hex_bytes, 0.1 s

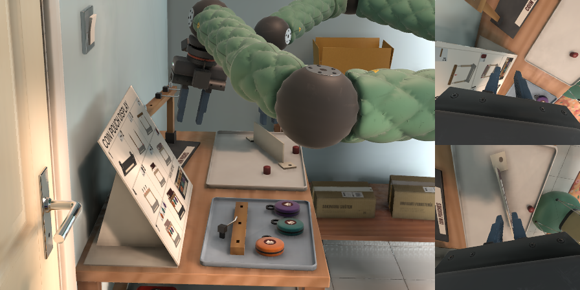R 132 520 1705, 0 100 0, 94 0 33, 20. L -54 443 1464, -20 98 2, 97 19 18, 30. Camera 611, 0 33 95, 100 -1 0

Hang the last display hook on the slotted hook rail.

801800800800800800D227A480780E80C7EE731BA0
